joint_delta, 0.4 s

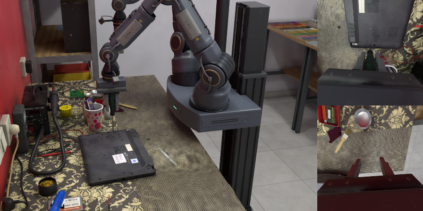R joints 64 4 44 111 -24 61 -10, 341 -379 233, 0 0 -100, 0 -100 0, 50. L joints -40 43 -30 103 1 43 106, 445 89 130, 0 0 -100, 100 1 0, 26. Torso joints 498. Base. Camera 588 1452 747, -22 -89 -41, -97 23 1

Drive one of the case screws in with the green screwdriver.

L503502501500501497498474 B500500500
